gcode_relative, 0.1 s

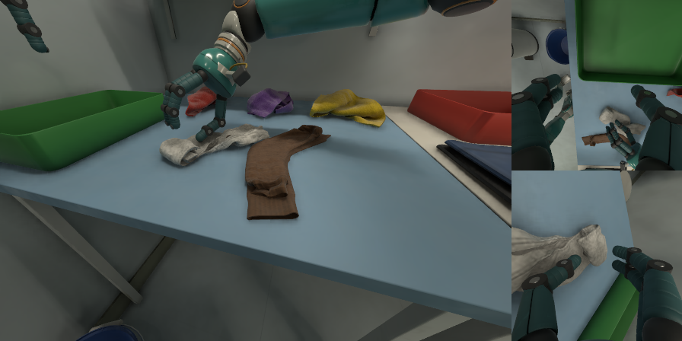R 521 -17 54, -28 63 -72, -29 66 69, 44, tips 0 -31 145, 12 30 146, -12 30 147. L 583 221 186, 1 0 -100, 82 -57 1, 100, tips 0 59 146, 12 -58 147, -12 -58 147. Base. Head -20 35. Camera 182 -30 176, 77 -28 -58, -34 -94 0

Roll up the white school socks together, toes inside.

T1 G91 G1 X2.0 Y-2.4 Z1.8 A-2.5 B-0.9 C0.0 S44.1
T2 G91 G1 X0.0 Y0.0 Z0.0 A0.0 B0.0 C0.0 S99.8
